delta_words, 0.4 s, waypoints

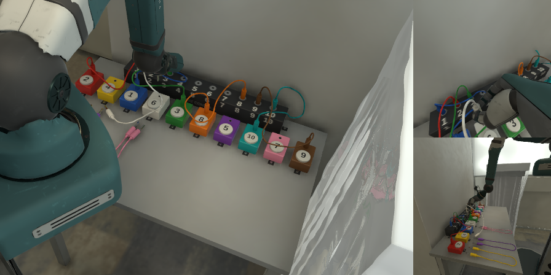R -69 771 947, -43 71 55, 89 23 39, 2, tips 13 35 124, 16 60 125, 7 45 63. Base. Camera 1653, 7 75 66, 100 -9 0

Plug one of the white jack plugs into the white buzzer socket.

R right 6 down 61 away 3 tipaway 1 cw 3 tipleft 2 close 2t502513496i502486495m500500500 B500500500
